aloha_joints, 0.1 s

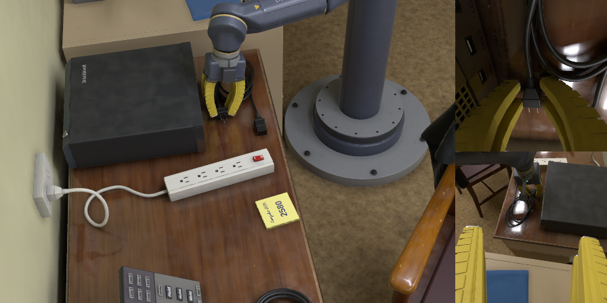R joints 26 60 -34 120 -119 62 -29, 533 -251 279, 40 63 -67, 80 -59 -8, 110. L joints 41 -9 -29 49 31 -92 112, 711 12 15, 25 5 -97, -80 58 -18, 24. Camera 1530 856 1225, -46 -46 -76, -66 75 -6
[0.710, -0.154, -0.514, 0.857, 0.538, -1.613, 1.946, 0.22, 0.460, 1.046, -0.592, 2.096, -2.073, 1.087, -0.499, 1.00]

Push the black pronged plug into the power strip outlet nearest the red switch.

[0.719, -0.151, -0.511, 0.843, 0.541, -1.605, 1.937, 0.19, 0.460, 1.046, -0.593, 2.096, -2.074, 1.087, -0.499, 1.00]
